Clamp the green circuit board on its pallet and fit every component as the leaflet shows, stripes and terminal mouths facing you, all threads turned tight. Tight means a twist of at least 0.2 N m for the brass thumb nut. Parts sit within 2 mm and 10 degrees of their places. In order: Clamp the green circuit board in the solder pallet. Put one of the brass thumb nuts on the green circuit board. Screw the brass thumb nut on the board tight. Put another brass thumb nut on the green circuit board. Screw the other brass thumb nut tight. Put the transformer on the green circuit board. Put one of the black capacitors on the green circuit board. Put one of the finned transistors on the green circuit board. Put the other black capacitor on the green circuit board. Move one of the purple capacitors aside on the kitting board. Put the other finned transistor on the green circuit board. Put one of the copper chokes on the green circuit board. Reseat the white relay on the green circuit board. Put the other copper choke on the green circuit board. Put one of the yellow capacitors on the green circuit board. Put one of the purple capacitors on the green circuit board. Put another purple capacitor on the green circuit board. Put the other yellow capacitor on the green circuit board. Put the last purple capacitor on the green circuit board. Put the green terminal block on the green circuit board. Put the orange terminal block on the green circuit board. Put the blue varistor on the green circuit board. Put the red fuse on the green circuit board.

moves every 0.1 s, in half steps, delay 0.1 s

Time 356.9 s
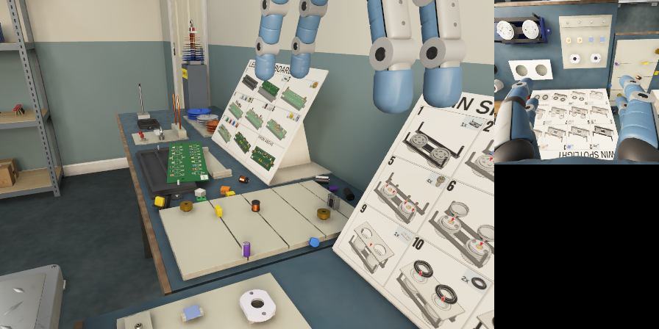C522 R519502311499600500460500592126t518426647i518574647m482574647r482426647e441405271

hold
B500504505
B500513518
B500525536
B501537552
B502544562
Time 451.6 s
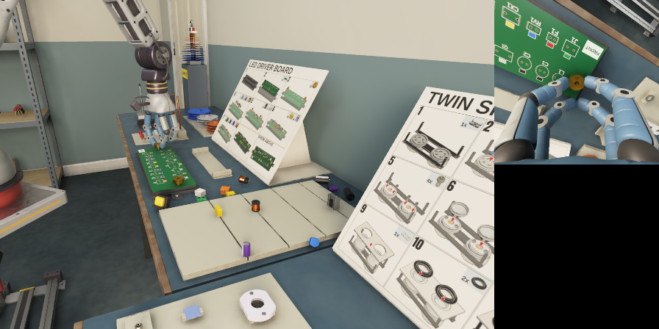C522 R439571487500600499436501577020t518483647i518519646m482507642r482493642e407433440

R505500482502620499500
R501500481500620500500
R497500482501622502500
R493500483501620502500
R489500484500620500500
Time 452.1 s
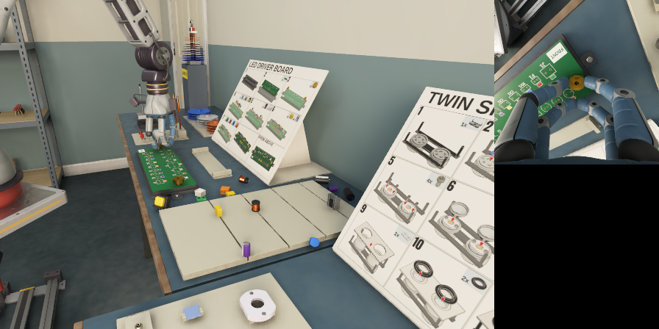C522 R439571482500600500540500592020t518483647i518519647m482507642r482493642e407432437

R486500487500620500500
R485500492502620499500
R484500494502620499500
R483500499500620500500
R482500503501620502500
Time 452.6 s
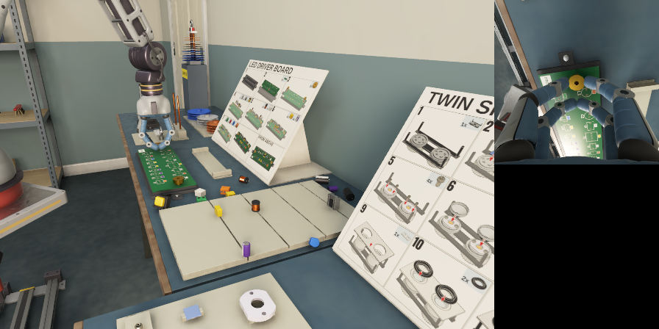C522 R436571480500600500600500507020t518483647i518518646m482507642r482493642e404430436

R483500507502622499500
R484500511502622499500
R487500514500620500500
R490500515501620502500
R494500516500620500500
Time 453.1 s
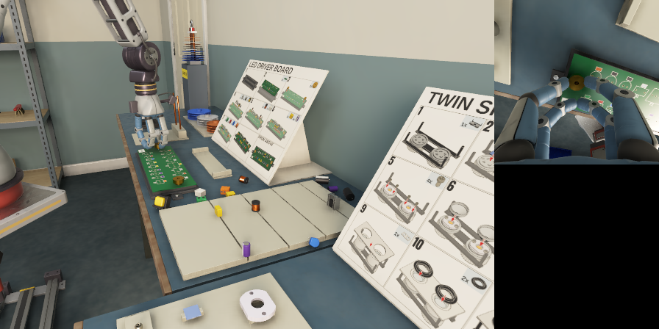C522 R432571482500600500560500420020t518483647i518518646m482507642r482493642e403430437

R497500518500620500500
R501502516502610499500
R501500510502568499500
R501500504
hold
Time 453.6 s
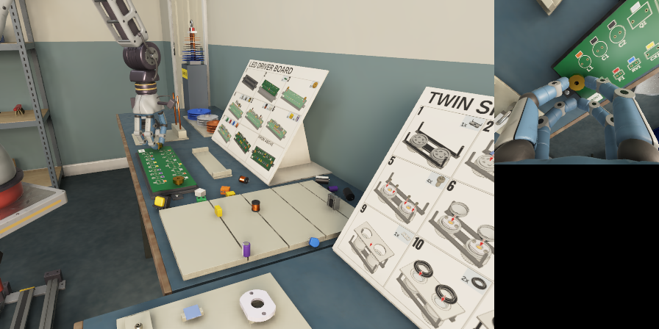C522 R431571486501600500470500405020t518483647i518518646m482507642r482493642e402431440

hold
Rt501508497i500489496m500498500r500502500
Rt500502499i500497499m500499500r500501500
Rt500499500i500501500m500501500r500499500
hold
Rt500499500m500501500r500499500
Rt500499500i500501500m500502500r500498500
Rt500497500i500503500m500504500r500496500
Rm500503500r500497500
